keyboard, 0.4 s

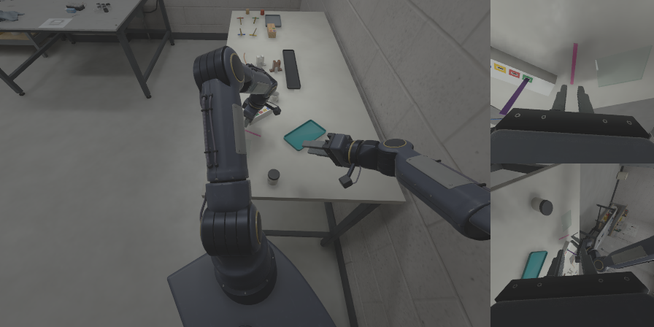R 198 507 412, -65 52 56, -62 -79 1, 30. L 8 663 682, -27 95 14, -47 -1 -88, 20. Camera 719, 0 82 57, 100 0 0

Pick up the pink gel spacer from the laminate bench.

L> a3 f10 w1
